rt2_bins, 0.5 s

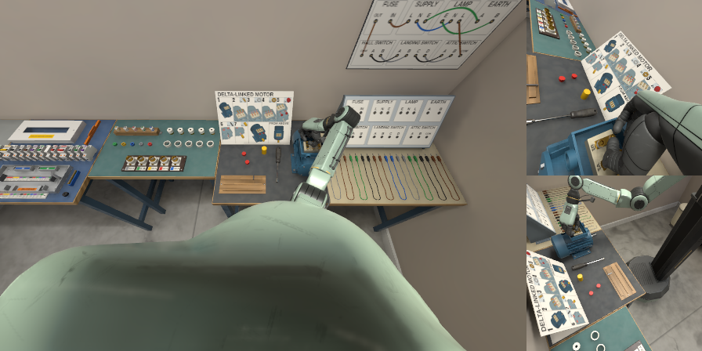R 719 -5 188, -2 -3 -100, 56 83 -3, 3, tips 24 40 128, 24 71 130, 8 53 87, -14 49 78. Base. Camera 93 20 914, 46 15 -88, 31 -95 0

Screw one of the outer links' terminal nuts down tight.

0 128 128 128 128 128 128 255 120 135 128 135 121 127 128 128 128 128 128 128 128 128 128
